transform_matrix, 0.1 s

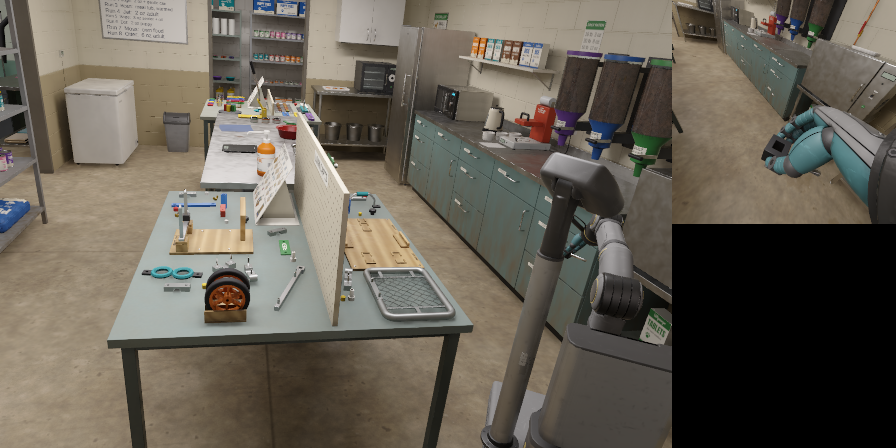R 460 51 241, 22 45 -87, 90 -43 0, 23, tips 13 20 105, 18 56 105, 3 56 106. Base. Camera -1057 280 831, 87 30 -38, 36 -93 8
matrix: 0.368 0.905 0.215 0.460 0.784 -0.426 0.452 0.051 0.500 0.003 -0.866 0.241; gripper: 0.023; thumb: 0.013 0.020 0.105; index: 0.018 0.056 0.105; middle: 0.003 0.056 0.106
base: 0.000 0.000 0.000

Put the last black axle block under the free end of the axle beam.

matrix: 0.368 0.905 0.214 0.461 0.784 -0.426 0.452 0.051 0.500 0.002 -0.866 0.241; gripper: 0.008; thumb: 0.015 0.035 0.100; index: 0.017 0.047 0.103; middle: 0.003 0.051 0.104
base: -0.015 0.009 -0.022
